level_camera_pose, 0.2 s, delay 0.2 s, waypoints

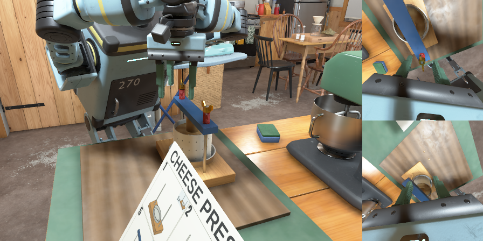R -10 194 563, -2 100 1, -100 -2 9, 52. L 0 235 774, 0 100 0, -94 0 33, 52. Base. Camera 476, 0 42 91, 100 0 0
R497549391498600501400498509052 L500559444500600500406500533052 B500500500

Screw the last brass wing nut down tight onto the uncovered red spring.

R498549391499600501400498508052 L500559444499600501405500469052
